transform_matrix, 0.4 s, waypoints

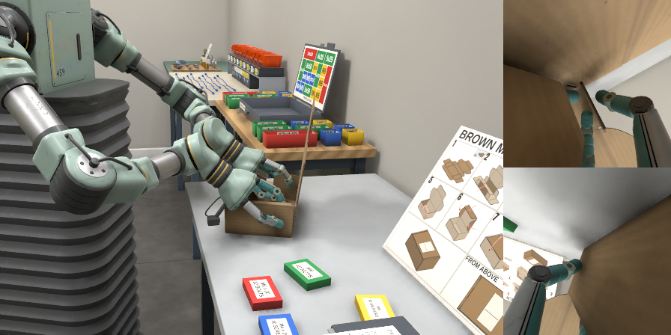R 610 -78 41, 79 8 -60, -4 100 8, 16, tips 0 -17 147, 13 8 147, -14 8 147. L 603 142 37, 82 5 -57, -5 100 2, 28, tips 0 22 146, 19 -11 146, -19 -11 146. Base. Camera 703 -1127 478, -14 95 -29, 99 15 2
right matrix: -0.609 -0.039 0.792 0.610 0.041 0.996 0.080 -0.078 -0.792 0.082 -0.605 0.041; gripper: 0.016; thumb: 0.000 -0.017 0.147; index: 0.013 0.008 0.147; middle: -0.014 0.008 0.147
left matrix: -0.572 -0.051 0.819 0.603 -0.012 0.998 0.054 0.142 -0.820 0.021 -0.571 0.037; gripper: 0.028; thumb: 0.000 0.022 0.146; index: 0.019 -0.011 0.146; middle: -0.019 -0.011 0.146
base: 0.000 0.000 0.000

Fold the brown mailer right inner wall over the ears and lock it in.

right matrix: -0.590 -0.042 0.807 0.610 0.042 0.996 0.083 -0.077 -0.807 0.083 -0.585 0.036; gripper: 0.015; thumb: 0.000 -0.015 0.146; index: 0.012 0.007 0.146; middle: -0.013 0.007 0.147
left matrix: -0.560 -0.052 0.827 0.609 -0.011 0.998 0.056 0.142 -0.828 0.022 -0.560 0.033; thumb: 0.000 0.023 0.146; index: 0.018 -0.010 0.147
